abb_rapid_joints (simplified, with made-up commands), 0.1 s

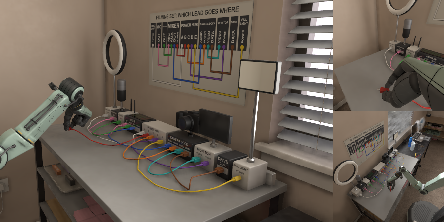R joints -13 16 115 38 -100 6, 513 279 863, -33 41 -85, 81 58 -3, 1, tips 20 42 148, 22 70 150, 8 54 76, -14 51 68. Torso joints 524. Base. Camera 332 -1006 1217, 44 87 -22, 89 -45 3
MoveAbsJ [-13.4,15.8,115.1,38.2,-100.0,6.5], v10, fine, tool0;
g_MoveTo 0.6;
Set_thumb [20.0,42.3,148.4];
Set_index [22.0,70.2,150.3];
Set_middle [8.3,53.9,76.2];
Set_ring [-13.8,51.0,67.6];
Set_torso [524.1];
Set_base [0.0,0.0,0.0];

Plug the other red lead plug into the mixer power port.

MoveAbsJ [-13.7,15.2,118.2,33.1,-98.0,13.6], v300, fine, tool0;
g_MoveTo 0.3;
Set_thumb [20.8,48.6,146.2];
Set_index [23.0,62.2,147.3];
Set_middle [8.2,53.9,76.0];
Set_ring [-13.8,50.3,68.2];
Set_base [0.2,0.0,0.0];
